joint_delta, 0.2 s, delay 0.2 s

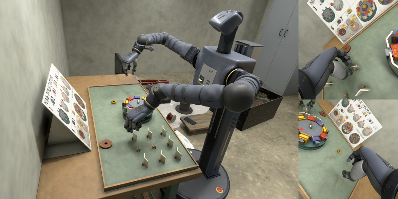R joints 122 77 -111 121 -93 60 -156, 480 -289 175, 0 1 -100, 92 39 0, 20, tips 15 22 124, 15 72 126, 6 44 74, -10 40 66, -21 39 59. L joints 107 39 -116 109 58 -60 82, 571 138 75, 0 0 -100, -100 2 0, 15, tips 15 -32 124, 23 -63 126, 6 -62 125, -10 -40 66, -21 -40 59. Torso joints 619. Base. Camera 795 808 628, -34 -81 -48, -93 34 9

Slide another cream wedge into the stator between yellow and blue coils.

R499500499500499499500499t500500500i500500500m500500500r500500500l501500500 L493495487496485510514493t500497501i500505500m500503501r500500500l500501501 B500500500
